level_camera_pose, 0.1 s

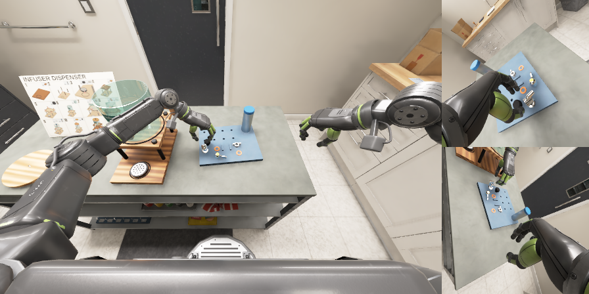R 294 358 312, 12 98 13, -71 0 70, 32, tips 15 23 124, 23 70 125, 6 71 125, -10 40 66, -21 39 60. L -80 489 435, 0 100 0, -100 0 -10, 38, tips 14 -20 124, 24 -73 125, 7 -74 125, -10 -40 66, -22 -39 60. Base. Head 0 52. Camera 599, 0 78 62, 100 0 0
R574589328512598513429500570032t500500500i500500500m500500500r500500500l500500500 L480622359500600500400500490038t500500500i500500500m500500500r500500500l500500500 B500500500 E500500

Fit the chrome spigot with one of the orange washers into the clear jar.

R573589328513598513429500570032t500499500i501501499l501500499 L480622358500600501401500489038
